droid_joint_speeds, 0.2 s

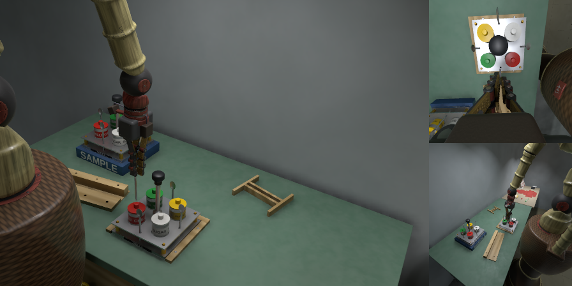R joints 6 2 46 114 5 19 69, 405 -29 184, 0 3 -100, -98 -18 -1, 3. Torso joints 387. Base. Camera -297 -838 896, 69 52 -50, 64 -77 8

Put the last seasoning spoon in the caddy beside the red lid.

[0.00, 0.10, 0.07, -0.06, 0.03, -0.12, -0.03, 1.00, 0.000, 0.000, 0.000, 0.00]
